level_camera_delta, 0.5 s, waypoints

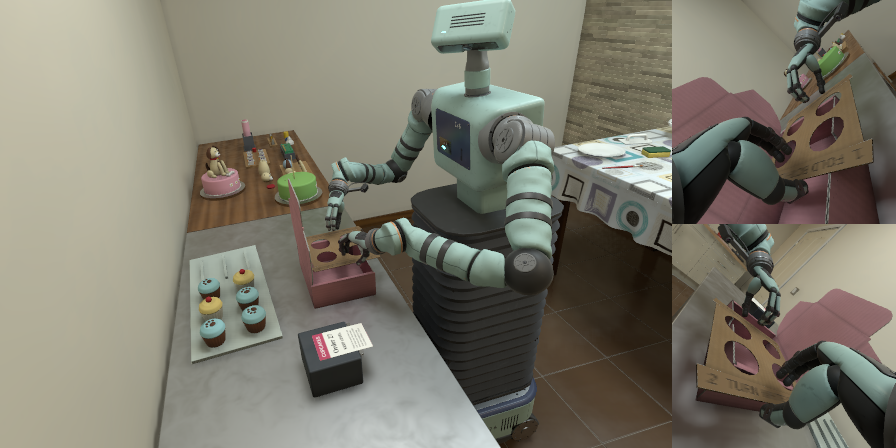R -57 619 1147, -13 91 -39, -29 -41 -86, 34, tips 13 16 104, 18 63 105, 4 63 105. L -8 619 969, -31 91 28, 68 42 -61, 34, tips 13 -16 105, 18 -63 106, 4 -63 105. Base. Camera 713, -4 47 88, 100 9 0

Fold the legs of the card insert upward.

R499512480517489495502t500499500i500500500m500500500 L489512518487508487502t500500500i500500500m500499500 B500500500
